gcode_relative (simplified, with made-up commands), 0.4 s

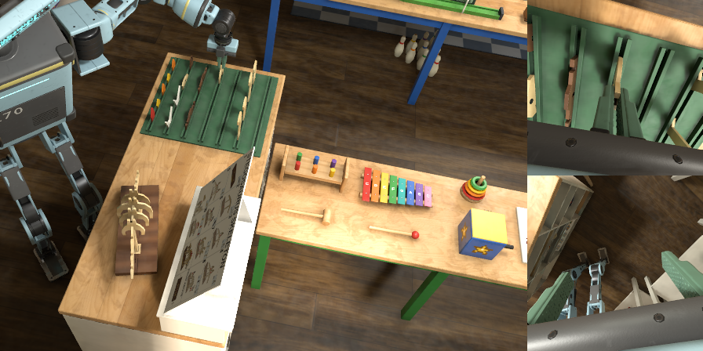R 433 -345 374, 0 0 -100, 0 -100 0, 110. L 97 744 85, -1 0 -100, 74 67 -1, 6. Base. Camera 1369 -210 1567, -41 42 -81, 61 79 9

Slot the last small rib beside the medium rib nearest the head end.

T2 G91 G1 X0.5 Y-0.2 Z12.1 A0.0 B0.0 C0.0 S0.2
